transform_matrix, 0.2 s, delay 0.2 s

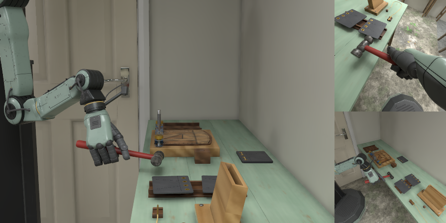R 504 160 845, -8 42 -91, 74 -58 -33, 0, tips 74 117 95, 29 57 93, 7 53 80, -16 58 84. Base. Camera 1588 -480 1210, -78 60 -16, 61 79 0
matrix: 0.665 0.743 -0.076 0.504 0.697 -0.582 0.418 0.160 0.267 -0.331 -0.905 0.845; gripper: 0.000; thumb: 0.074 0.117 0.095; index: 0.029 0.057 0.093; middle: 0.007 0.053 0.080; ring: -0.016 0.058 0.084
base: 0.000 0.000 0.000

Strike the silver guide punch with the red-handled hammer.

matrix: 0.669 0.743 0.018 0.488 0.735 -0.665 0.130 0.166 0.108 -0.073 -0.991 0.838; thumb: 0.067 0.119 0.093; index: 0.029 0.057 0.089; middle: 0.007 0.054 0.076; ring: -0.016 0.058 0.080
